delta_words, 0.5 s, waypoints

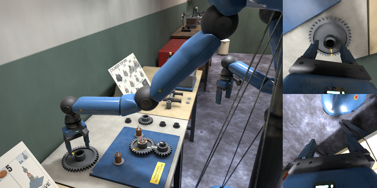R 461 589 1124, 0 100 0, -76 0 -65, 94. L -309 633 769, 0 100 0, -81 0 -58, 70. Base. Camera 697, -2 43 90, 100 4 0

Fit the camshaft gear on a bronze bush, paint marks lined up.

L left 1 down 43 B500500500
